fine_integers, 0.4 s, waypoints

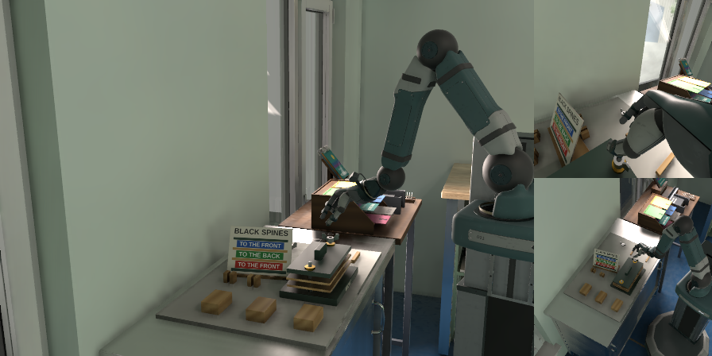R 68 -490 177, 44 -46 -77, -66 -75 7, 23, tips 15 21 125, 15 73 126, 7 44 74. Base. Camera 1459 318 667, -78 -58 -22, -59 81 -2
6809,-49049,17669,25445,-9194,8650,2258,1502,2057,12485,1468,7257,12571,667,4373,7418,0,0,0

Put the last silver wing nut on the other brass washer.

-2348,-60251,11162,24395,-11424,8627,1895,1508,2299,12484,1474,7030,12569,665,4377,7433,8,0,3
